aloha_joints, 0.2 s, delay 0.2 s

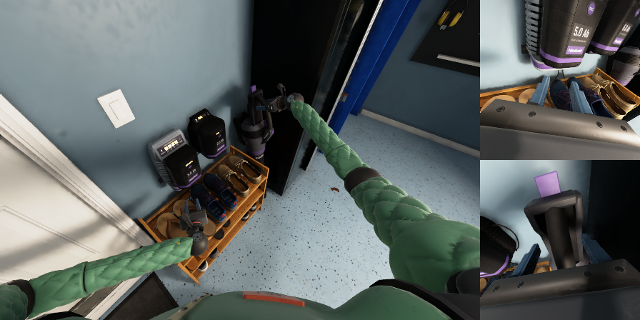R joints 46 25 -34 63 -98 43 -47, 1078 -215 472, 63 63 -45, 71 -71 0, 80. L joints 19 43 -77 112 -52 -82 -76, 584 185 282, 95 22 -21, 22 -98 1, 40. Torso joints 790. Camera 141 -6 1086, 65 -5 -76, -8 -100 0
[0.325, 0.751, -1.341, 1.963, -0.908, -1.426, -1.332, 0.36, 0.801, 0.439, -0.598, 1.098, -1.716, 0.745, -0.818, 0.73, 0.790]

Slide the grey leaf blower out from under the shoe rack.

[0.325, 0.750, -1.341, 1.963, -0.908, -1.425, -1.333, 0.36, 0.801, 0.440, -0.601, 1.101, -1.728, 0.737, -0.802, 0.36, 0.790]
